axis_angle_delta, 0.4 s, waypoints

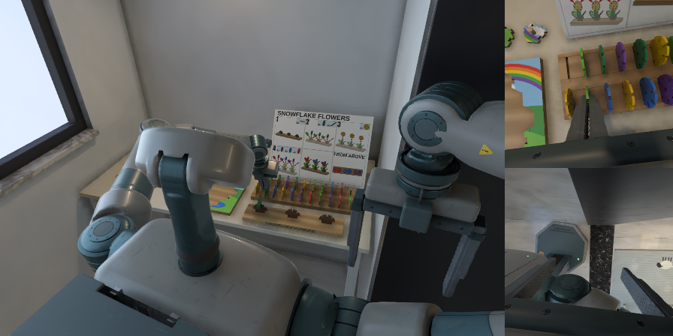R 185 -277 421, 0 0 -100, 0 -100 0, 128. L 763 226 44, 34 5 -94, 15 -99 0, 3. Base. Camera -216 -247 845, 74 40 -54, 44 -89 -5

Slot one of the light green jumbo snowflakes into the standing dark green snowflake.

right position: 0.0 0.0 0.0; rotation: -0.42 -0.91 0.03 0.1
left position: -0.6 0.1 3.8; rotation: -0.65 -0.71 0.27 0.1; gripper: 0.0
base: 0.1 0.0 0.0
